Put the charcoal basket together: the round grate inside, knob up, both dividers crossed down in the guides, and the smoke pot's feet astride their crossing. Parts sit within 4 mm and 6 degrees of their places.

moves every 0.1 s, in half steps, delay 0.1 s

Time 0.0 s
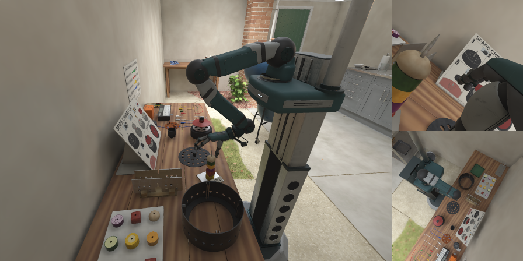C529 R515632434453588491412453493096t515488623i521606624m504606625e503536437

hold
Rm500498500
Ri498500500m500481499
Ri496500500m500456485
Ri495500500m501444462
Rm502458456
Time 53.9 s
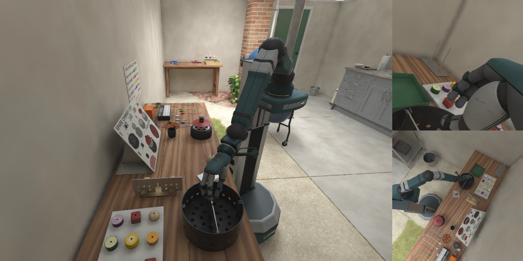C529 R516614351487589457431460439021t515529624i524565625m506565625e576515442

R503486485521480525500
R502486484521478525500
R501486486521478525500
R502484484520478527500
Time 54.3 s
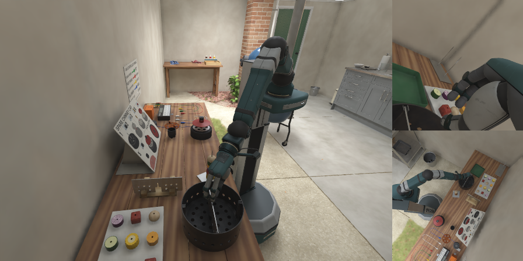C529 R516612348475592468449460424021t515529624i524565625m506565625e577515441

R503486485518478526500
R503486485518478526500
R502486487521478525500
R502488487521478525500
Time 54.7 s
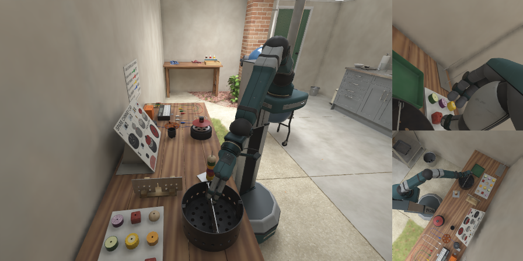C529 R516609345462589476470464412021t515529624i524565625m506565625e579514441

R502488487518478526500
R503488485518478526500
R503488485518478526500
R501488486518478526500
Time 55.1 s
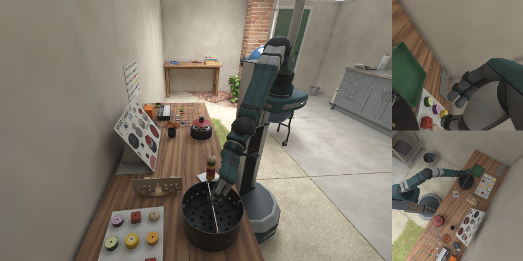C529 R516606343449584481491473404021t515529624i524565625m506565625e580515440

R501488488518478526500
R502488487518478526500
R502488487518478526500
R502490487518478526500
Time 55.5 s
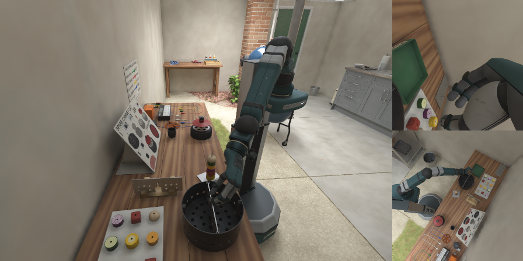C529 R515603340436575483510486401021t515529624i524565625m506565625e581515439

R501490488515480523500
R502492491513484519500
R502494494509488514500
R501496496506492509500
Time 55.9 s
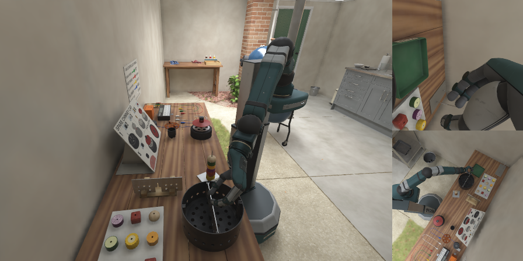C529 R515601338427566481525500403021t515529624i524565625m506565625e582515438

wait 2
R500500500500500500500
hold
B499500499
B491500491
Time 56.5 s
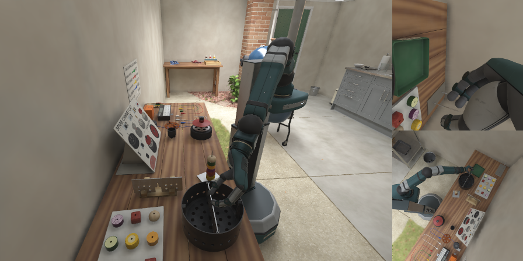C529 R515601337426564481527502404021t515529624i524565625m506565625e582516438

B476500477
R495498506 B460501460
R493496510 B450502448
R495496506 B446503444
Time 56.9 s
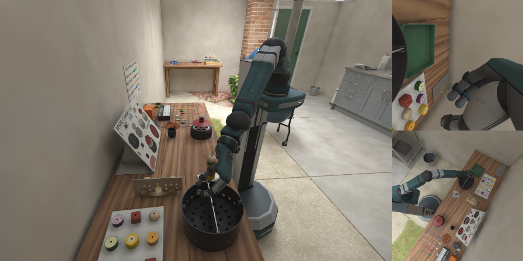C529 R496601356424564487519502402021t515529624i524565625m506565625e567515454

B449503449
R504500498 B458502460
R504500498 B473501475
R505502494
